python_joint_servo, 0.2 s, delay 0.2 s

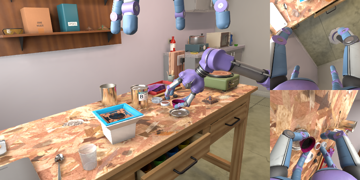R joints 14 33 100 44 -90 96, 687 -505 81, 60 -24 -76, 27 -84 47, 65, tips 0 -44 179, 39 0 178, 0 41 178, -45 4 180. L joints 102 -18 13 68 -153 150, 737 25 430, 0 0 -100, -39 -92 0, 195, tips 0 110 179, 110 0 179, 0 -110 179, -110 0 179. Camera 729 423 421, 16 -94 -30, -99 -15 -5
right.servo_j([0.245, 0.572, 1.739, 0.760, -1.576, 1.668])
right.gripper.move(0.065)
right.move_thumb(0.000, -0.044, 0.179)
right.move_index(0.039, 0.000, 0.178)
right.move_middle(0.000, 0.041, 0.178)
right.move_ring(-0.045, 0.004, 0.180)
left.servo_j([1.776, -0.309, 0.235, 1.185, -2.662, 2.615])
left.gripper.move(0.195)
left.move_thumb(0.000, 0.110, 0.179)
left.move_index(0.110, 0.000, 0.179)
left.move_middle(0.000, -0.110, 0.179)
left.move_ring(-0.110, 0.000, 0.179)

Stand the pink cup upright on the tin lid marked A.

right.servo_j([0.221, 0.605, 1.746, 0.778, -1.558, 1.708])
right.gripper.move(0.061)
right.move_thumb(0.000, -0.040, 0.178)
right.move_middle(0.000, 0.040, 0.178)
right.move_ring(-0.040, 0.000, 0.178)
